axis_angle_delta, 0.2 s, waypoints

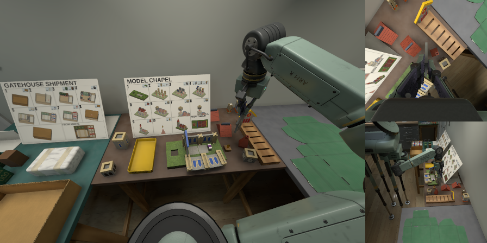R 606 -289 1045, 10 -20 -97, -75 -66 6, 6. Base. Head -5 43. Camera 239 -8 1346, 73 -6 -68, -9 -100 0

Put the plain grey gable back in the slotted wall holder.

position: 0.9 -2.8 -0.3; rotation: -0.19 -0.14 -0.97 10.1; gripper: 0.0
base: 0.0 0.0 0.0
